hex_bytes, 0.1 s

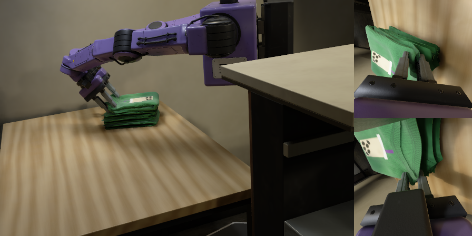R -302 438 1634, 57 82 4, -82 57 -5, 23. L -295 439 1498, 57 82 3, -82 57 -6, 23. Base. Camera 526, -3 32 95, 100 8 0

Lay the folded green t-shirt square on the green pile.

7FD81A7F07E2804800AA57FF8157EC7E17F97FCA2B800800800
